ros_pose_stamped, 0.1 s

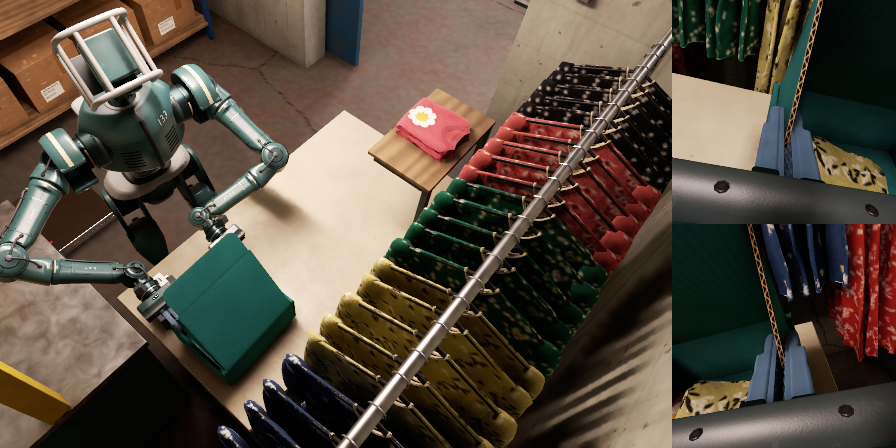R 577 -230 186, 98 10 -19, 10 -100 -1, 4. L 534 31 177, 97 16 -21, 16 -99 -1, 3. Base. Camera 1206 -268 1501, -39 37 -84, 66 75 3
right_pose: {position: {x: 0.5767, y: -0.2299, z: 0.1862}, orientation: {x: -0.772, y: -0.035, z: -0.634, w: 0.034}}
right_gripper: {position: 0.0040}
left_pose: {position: {x: 0.5342, y: 0.0308, z: 0.1773}, orientation: {x: -0.775, y: -0.059, z: -0.627, w: 0.053}}
left_gripper: {position: 0.0027}
base: {forward: 0.0000, left: 0.0000, turn_left: 0.000}

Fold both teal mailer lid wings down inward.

right_pose: {position: {x: 0.5777, y: -0.2319, z: 0.1867}, orientation: {x: -0.772, y: -0.027, z: -0.634, w: 0.027}}
right_gripper: {position: 0.0044}
left_pose: {position: {x: 0.5223, y: 0.0320, z: 0.1836}, orientation: {x: -0.783, y: -0.058, z: -0.617, w: 0.048}}
left_gripper: {position: 0.0187}
base: {forward: -0.0001, left: 0.0002, turn_left: 0.000}
